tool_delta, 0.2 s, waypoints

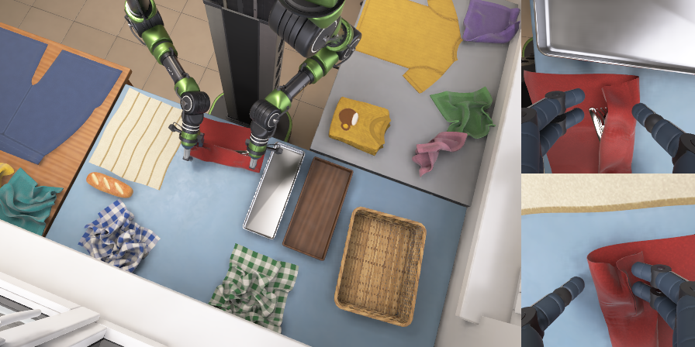R -245 1238 385, -6 99 -16, 35 17 92, 50, tips 0 -34 145, 12 33 147, -12 33 147. L -1 1192 352, -1 100 0, -32 0 -95, 50, tips 0 34 146, 12 -33 147, -12 -33 147. Base. Camera 1268, 1 97 23, 100 -1 0

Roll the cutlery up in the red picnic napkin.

R500500502500500500501t500501500i500501500m500501500 L500500500500500500501t500500500i500500500m500500500 B500500500
